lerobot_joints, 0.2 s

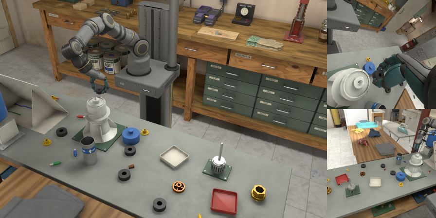R joints 31 45 53 64 -3 91 -102, 504 54 272, 5 -8 -100, -43 90 -9, 22, tips 13 22 104, 20 55 105, 5 57 105. Torso joints 576. Base. Camera 1407 797 1014, -73 -34 -60, -44 90 2
{"j1.pos": 31.5, "j2.pos": 45.3, "j3.pos": 52.7, "j4.pos": 64.2, "j5.pos": -3.2, "j6.pos": 91.3, "j7.pos": -102.2, "grip.pos": 27, "thumb_x.pos": 13.1, "thumb_y.pos": 21.9, "thumb_z.pos": 104.2, "index_x.pos": 20.2, "index_y.pos": 55.4, "index_z.pos": 105.1, "middle_x.pos": 5.0, "middle_y.pos": 56.5, "middle_z.pos": 105.2, "t1.pos": 575.7, "forward.pos": 0.0, "left.pos": 0.0, "turn_left.pos": 0.0}

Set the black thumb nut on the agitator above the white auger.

{"j1.pos": 27.1, "j2.pos": 52.4, "j3.pos": 52.3, "j4.pos": 54.1, "j5.pos": -11.5, "j6.pos": 105.3, "j7.pos": -120.8, "grip.pos": 8, "thumb_x.pos": 13.9, "thumb_y.pos": 34.8, "thumb_z.pos": 100.9, "index_x.pos": 19.0, "index_y.pos": 49.7, "index_z.pos": 103.5, "middle_x.pos": 4.7, "middle_y.pos": 48.8, "middle_z.pos": 102.4, "t1.pos": 575.7, "forward.pos": 0.0, "left.pos": 0.0, "turn_left.pos": 0.0}
